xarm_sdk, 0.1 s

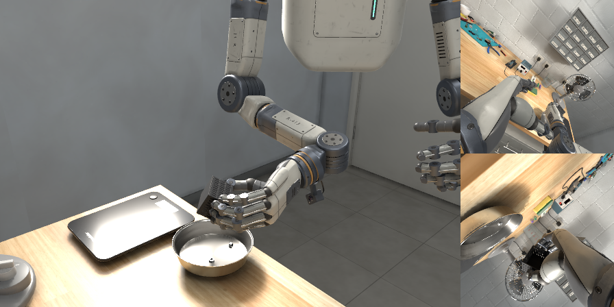R 382 -232 139, -1 -100 -4, 94 1 -34, 47, tips 15 14 124, 20 78 125, 4 75 126, -12 73 122, -27 73 109. L 412 68 270, -26 -94 -22, -97 25 5, 96, tips 15 12 123, 21 -106 124, 4 -106 125, -13 -107 122, -28 -104 102. Camera 1006 -165 506, -91 -7 -40, -8 100 -1
right.set_servo_cartesian([382.1, -231.8, 139.0, -97.1, 69.8, 173.1])
right.set_gripper_position(420)
right.move_thumb(14.9, 13.8, 124.2)
right.move_index(20.4, 77.7, 125.3)
right.move_middle(3.8, 74.7, 125.6)
right.move_ring(-12.5, 72.7, 121.6)
right.move_little(-27.4, 73.2, 109.4)
left.set_servo_cartesian([412.1, 68.1, 270.2, 168.0, -77.2, -92.9])
left.set_gripper_position(850)
left.move_thumb(15.0, 12.0, 123.1)
left.move_index(21.1, -105.6, 124.2)
left.move_middle(4.0, -106.2, 125.3)
left.move_ring(-12.6, -106.9, 121.5)
left.move_little(-28.1, -104.4, 102.2)

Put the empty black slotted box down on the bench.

right.set_servo_cartesian([387.8, -222.0, 140.6, -124.2, 70.5, 144.9])
right.set_gripper_position(288)
right.move_thumb(15.1, 28.8, 122.1)
right.move_index(20.2, 71.1, 124.7)
right.move_middle(4.2, 68.2, 123.4)
right.move_ring(-12.4, 71.0, 121.3)
right.move_little(-27.3, 73.5, 109.4)
left.set_servo_cartesian([412.1, 68.2, 270.3, 168.1, -77.2, -93.0])
